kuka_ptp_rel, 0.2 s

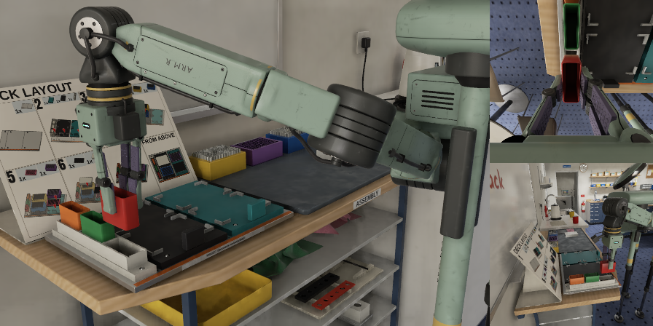R joints -103 110 76 72 74 109 25, 474 512 130, 0 0 -100, 1 -100 0, 25. Torso joints 580. Base. Camera -168 905 403, 66 -69 -29, -73 -69 -2

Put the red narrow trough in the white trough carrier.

PTP_REL {A1 -0.85, A2 -1.36, A3 0.34, A4 2.11, A5 0.55, A6 -1.59, A7 -0.83}
GRIP(15.2)
